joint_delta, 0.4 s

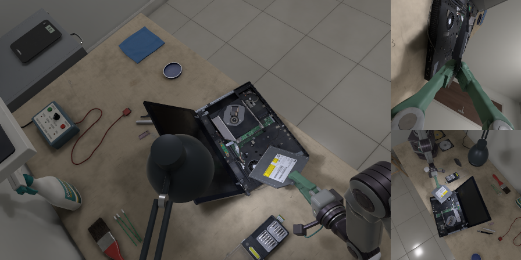R joints 60 75 130 -1 -92 -90, 236 -400 831, 48 -79 -39, 20 -33 92, 0. Camera 372 -196 1590, 17 -42 -89, -98 -3 -17

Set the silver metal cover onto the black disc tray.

R401450350712691521500
